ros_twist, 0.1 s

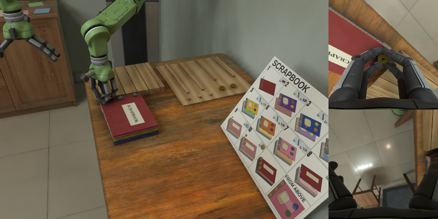R 549 -300 198, 0 0 -100, -7 100 0, 126, tips 18 -100 127, 18 103 129, -18 101 129, -18 -103 128. L 573 -32 61, 0 0 -100, -55 -84 0, 0, tips 19 4 147, 18 -7 147, -18 -6 146, -18 6 147. Base. Camera 1448 226 654, -81 -3 -59, -4 100 0

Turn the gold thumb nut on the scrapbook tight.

right_twist: {linear: {x: 0.000, y: 0.000, z: 0.000}, angular: {x: 0.00, y: 0.00, z: 0.00}}
right_gripper: {position: 0.126}
right_thumb: {thumb_x: 0.000, thumb_y: 0.000, thumb_z: 0.000}
right_index: {index_x: 0.000, index_y: 0.000, index_z: 0.000}
right_middle: {middle_x: 0.000, middle_y: 0.000, middle_z: 0.000}
right_ring: {ring_x: 0.000, ring_y: 0.000, ring_z: 0.000}
left_twist: {linear: {x: -0.008, y: -0.004, z: -0.002}, angular: {x: -0.01, y: 0.02, z: -2.20}}
left_gripper: {position: 0.000}
left_thumb: {thumb_x: 0.000, thumb_y: 0.000, thumb_z: 0.000}
left_index: {index_x: 0.000, index_y: 0.000, index_z: 0.000}
left_middle: {middle_x: 0.000, middle_y: 0.000, middle_z: 0.000}
left_ring: {ring_x: 0.000, ring_y: 0.000, ring_z: 0.000}
cmd_vel: {linear: {x: 0.000, y: 0.000}, angular: {z: 0.00}}
